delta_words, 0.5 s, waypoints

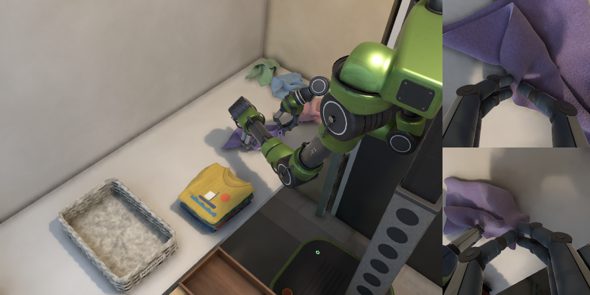R 259 1147 1236, -21 98 -1, 98 21 3, 0, tips 0 -7 142, 12 8 144, -12 7 144. L 138 1213 1200, 0 100 0, 80 0 60, 6, tips 0 11 142, 12 -12 144, -12 -12 144. Base. Camera 2050, 1 72 70, 100 -1 0

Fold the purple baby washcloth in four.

R right 0t500522486i500481491m500483491 L right 3 down 1 away 2 close 6t500493498i500506499m500506499 B500500500
